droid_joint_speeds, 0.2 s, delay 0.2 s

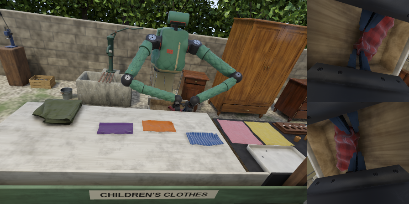R joints 54 28 -93 105 80 -71 -12, 489 66 718, -41 23 -88, 91 -1 -42, 2. L joints 63 47 -106 112 87 -63 -26, 489 142 717, -41 -23 -88, -91 0 42, 11. Torso joints 763. Base. Camera 1838 -406 1565, -86 14 -48, 9 99 12

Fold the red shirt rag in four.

[0.13, 0.06, 0.05, 0.32, -0.15, -0.09, 0.22, 1.00, 0.12, 0.15, 0.08, 0.33, -0.16, -0.04, 0.20, 0.95, -0.001, 0.000, 0.000, 0.00]
